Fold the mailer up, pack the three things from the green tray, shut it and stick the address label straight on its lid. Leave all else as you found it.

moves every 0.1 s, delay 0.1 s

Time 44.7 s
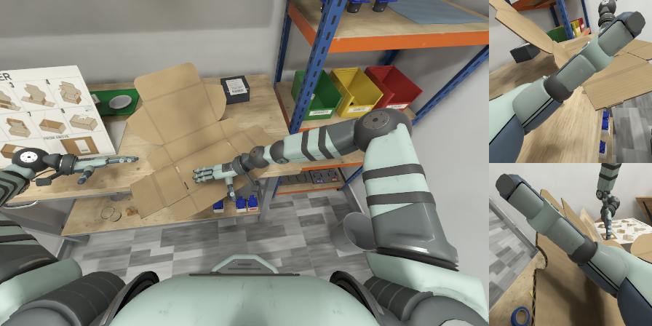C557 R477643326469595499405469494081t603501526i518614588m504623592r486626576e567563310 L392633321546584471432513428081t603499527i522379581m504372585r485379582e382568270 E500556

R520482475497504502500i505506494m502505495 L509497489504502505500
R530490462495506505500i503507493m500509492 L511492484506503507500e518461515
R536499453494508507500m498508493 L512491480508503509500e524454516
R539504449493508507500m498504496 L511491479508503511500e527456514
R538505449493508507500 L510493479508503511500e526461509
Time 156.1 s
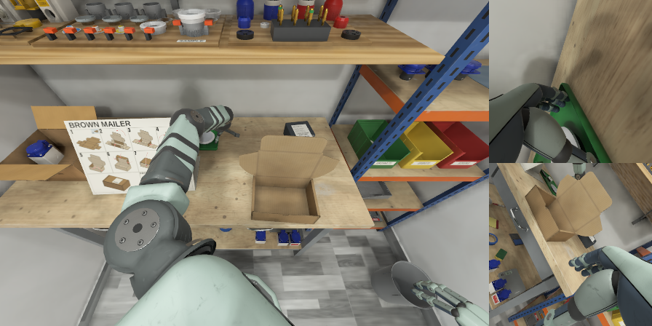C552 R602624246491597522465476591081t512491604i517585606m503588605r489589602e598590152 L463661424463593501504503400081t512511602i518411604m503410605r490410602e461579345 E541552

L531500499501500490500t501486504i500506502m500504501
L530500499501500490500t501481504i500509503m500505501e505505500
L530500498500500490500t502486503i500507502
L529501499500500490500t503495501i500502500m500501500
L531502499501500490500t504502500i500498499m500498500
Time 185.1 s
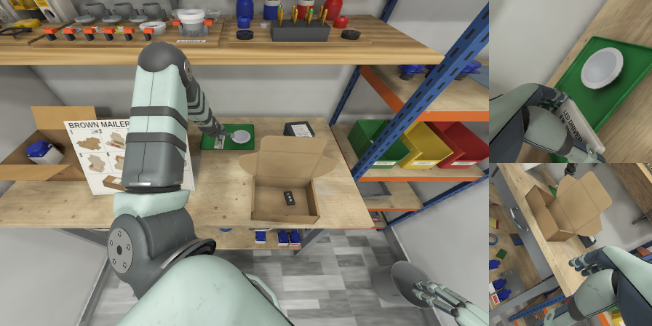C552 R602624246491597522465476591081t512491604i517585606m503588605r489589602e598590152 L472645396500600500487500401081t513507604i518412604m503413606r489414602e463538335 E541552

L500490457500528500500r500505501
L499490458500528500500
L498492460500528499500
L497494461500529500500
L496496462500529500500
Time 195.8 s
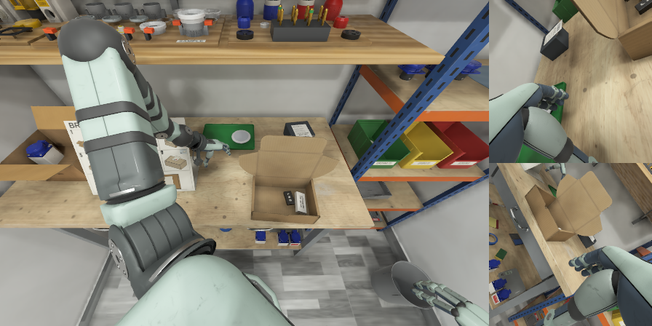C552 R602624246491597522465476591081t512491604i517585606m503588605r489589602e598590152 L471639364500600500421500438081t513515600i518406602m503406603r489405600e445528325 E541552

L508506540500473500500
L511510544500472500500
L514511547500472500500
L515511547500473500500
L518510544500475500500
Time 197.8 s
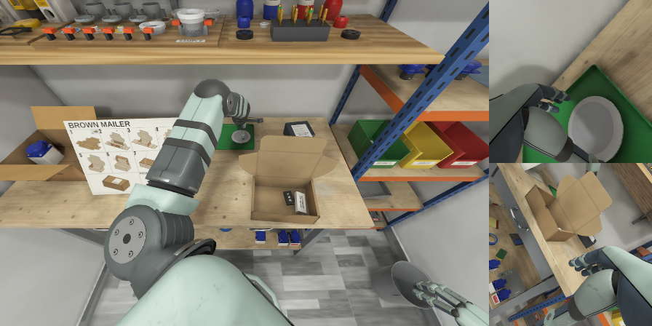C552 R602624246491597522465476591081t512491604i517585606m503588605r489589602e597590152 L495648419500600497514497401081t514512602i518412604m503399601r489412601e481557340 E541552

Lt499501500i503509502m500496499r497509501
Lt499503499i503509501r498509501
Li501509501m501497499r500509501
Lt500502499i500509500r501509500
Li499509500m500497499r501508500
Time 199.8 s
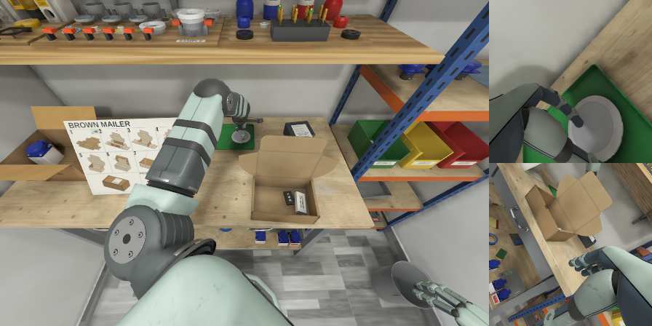C552 R602624246491597522465476591081t512491604i517585606m503588605r489589602e597590152 L495648419500600497514497401077t513514602i517465598m503385597r491462592e481556340 E541552

Lt500500501i500503497r501506495
Li500502498r501505495
Li500502498r501505495
Li500501498r501505495
Li500501498r500505494
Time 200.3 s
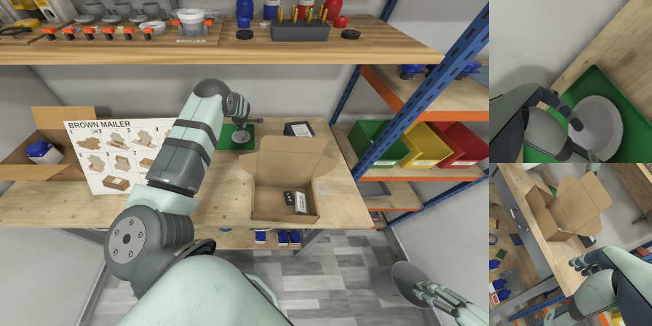C552 R602624246491597522465476591081t512491604i517585606m503588605r489589602e597590152 L495648419500600497514497401074t513513602i517470594m503385597r492470584e481556340 E541552

Li500501498r500504494
Li500501498r500504494
Li499501498r500504494
Li499501498r501503494
Li500501498r500502495
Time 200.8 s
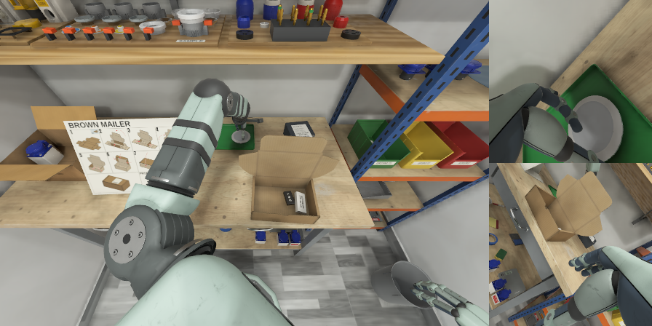C552 R602624246491597522465476591081t512491604i517585606m503588605r489589602e597590152 L495648419500600497514497401073t513513602i516472590m503385597r493477575e481556340 E541552

L500501499i500501498r500501496
L500504500500499500500i500501498r500500497
L500509500i500501498r500500497
L500514500i500501498
L500516500500500499500i500501498r500499497
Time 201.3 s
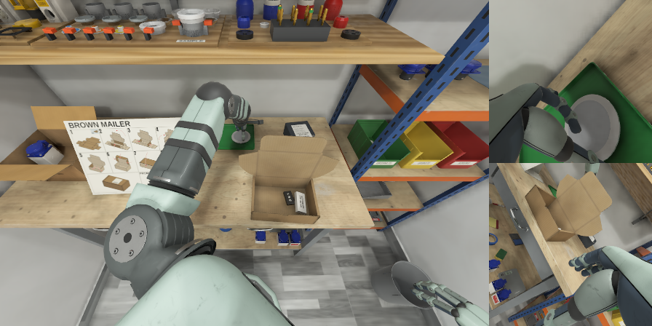C552 R602624246491597522465476591081t512491604i517585606m503588605r489589602e597590152 L495651419500600497515497401072t513514602i516473587m503385597r493478569e482559340 E541552

L499514500i500501498
L499512500i500501498r500499498
L499511500i500500498r500499498
L499508499i500500498r500499497
L499505499i500500498
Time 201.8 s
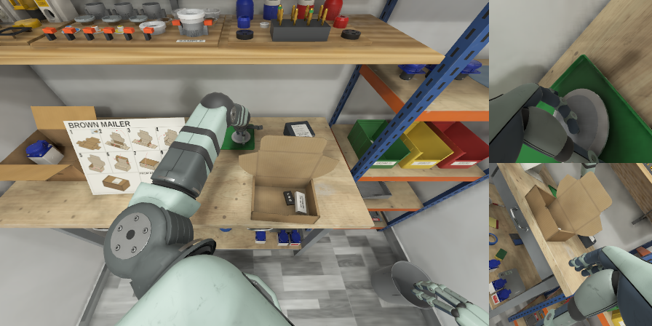C552 R602624246491597522465476591081t512491604i517585606m503588605r489589602e597590152 L495659419500600497515497401071t513514602i516474584m503385597r493477565e482565341 E541552

L500502499i500501498r500499497
L499501499i500501497
Lr500499498
Li500500498r500499498
Lt500497501i500500498m500501501r500499498
Lt499489502i500500498m500509505r500499498
Li500500498r500499498
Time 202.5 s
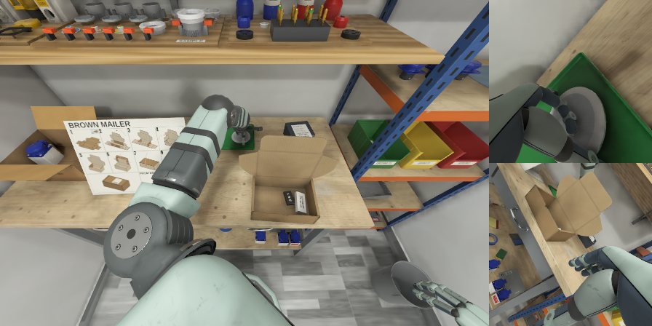C552 R602624246491597522465476591081t512491604i517585606m503588605r489589602e597590152 L495660419500600497515497401071t513513602i516475579m503385597r493475560e483567341 E541552

Lt499489502i500500498m499509505r500499498
Lt500489501i500500498m499509504r500499498
Lt501489500i500500498m499509504r500499498
Lt500489500i500500498m500509504
Lt500487500i500500498
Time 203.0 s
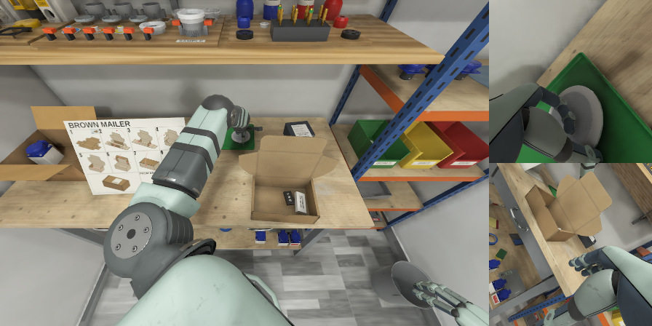C552 R602624246491597522465476591081t512491604i517585606m503588605r489589602e597590152 L495660419500600497515497401054t513501604i516475576m502395603r493473557e483567341 E541552

Lt499483499i500500498
Lt499480499i500500498
Lt499477498i500500498
Lt498479498i500499498
hold
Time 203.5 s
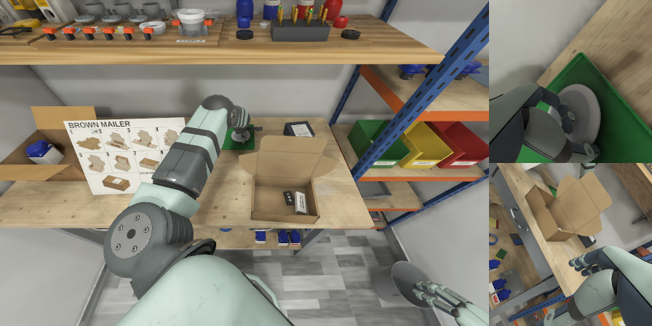C552 R602624246491597522465476591081t512491604i517585606m503588605r489589602e597590152 L495660419500600497515497401051t513496604i516475573m502391601r493473556e483567341 E541552

hold
L499496499
L499493499
L498486497500501500500
L496479493500502500500
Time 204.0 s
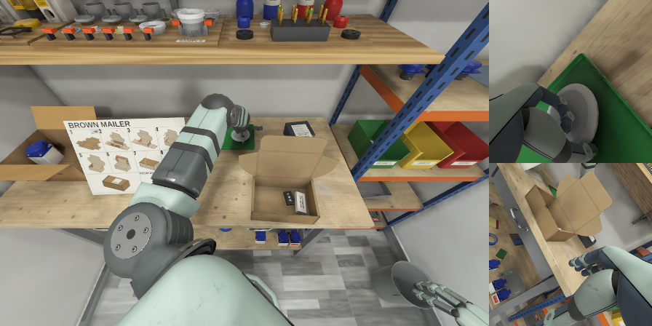C552 R602624246491597522465476591081t512491604i517585606m503588605r489589602e597590152 L495659419500600497514497401050t511494604i516474571m502389600r493473556e482566341 E541552

L490477486501505500500
L482479478501508500500
L475483471501511500500
L470487466502513499500
L471489462502515499500
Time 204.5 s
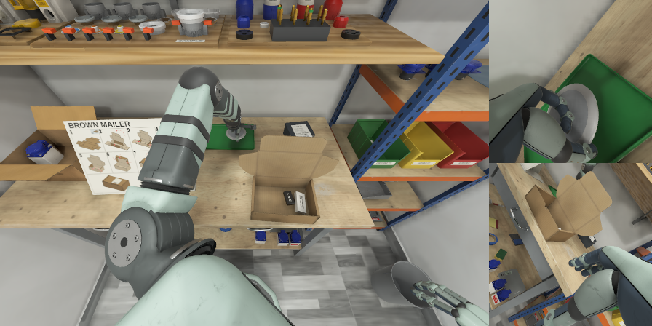C552 R602624246491597522465476591081t512491604i517585606m503588605r489589602e597590152 L488649410500600499502499400050t511494604i516474571m502389600r493473556e474548338 E541552

L476490459501519500500
L481490457500522500500
L485489455500524500500
L486488455500525500500
L487488455500526500500
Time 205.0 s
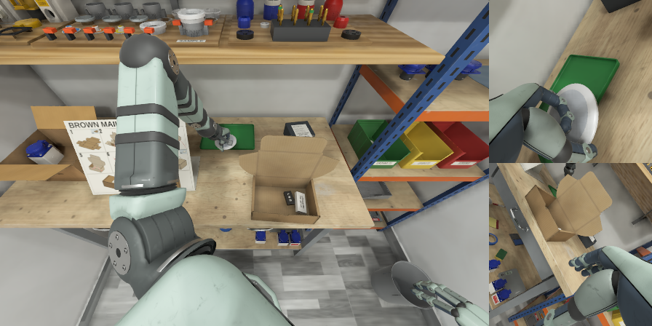C552 R602624246491597522465476591081t512491604i517585606m503588605r489589602e598590152 L476643388500600500465500406050t511494604i516474571m502389600r493473556e456534331 E541552

L488491456500527500500
L490494458500528500500
L491496459500528500500e491497494
L491497459500528500500e498497496
L495497460500528500500e500497497
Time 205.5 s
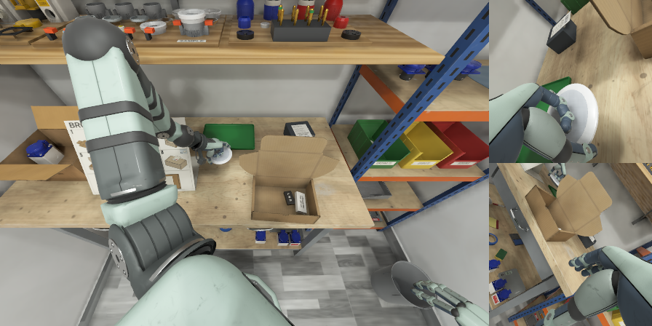C552 R602624246491597522465476591081t512491604i517585606m503588605r489589602e598590152 L471639364500600500424500435050t511494604i516474571m502389600r493473556e446528325 E541552

L501497460500529500500
L508498461501528500500
L516499463501528500500
L521499464500528500500
L523499465500526500500
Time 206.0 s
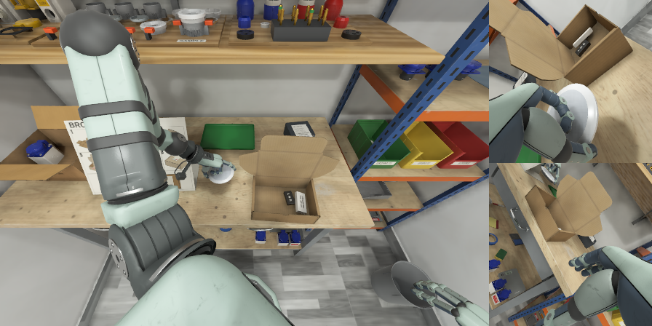C552 R602624246491597522465476591081t512491604i517585606m503588605r489589602e598589152 L474638342500600500401500484050t511494604i516474571m502389600r493473556e449526324 E541552

L528499471500519500500
L535498479500510501500
L541496485499502501500
L544495489499498501500
L545496491500495501500
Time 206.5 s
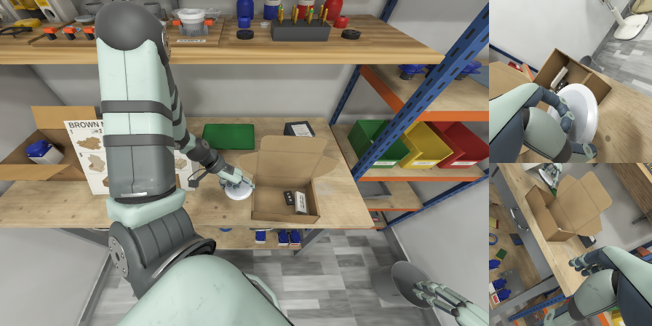C552 R602624246491597522465476591081t512491604i517585606m503588605r489589602e598589152 L492637329499600500401499513050t511494604i516474571m502389600r493473556e462523323 E541552

L545497493500492500500
L543497495500489500500
L542497497500487500500
L535498498500489500500
L524498498500492500500
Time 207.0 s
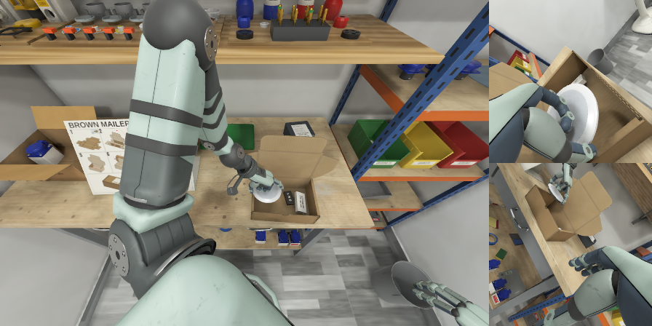C552 R602624246491597522465476591081t512491604i517585606m503588605r489589602e598590152 L517636326497600500400497497050t511494604i516474571m502389600r493473556e481521318 E541552

L513498499500495500500
hold
L498499500500500499500
hold
hold
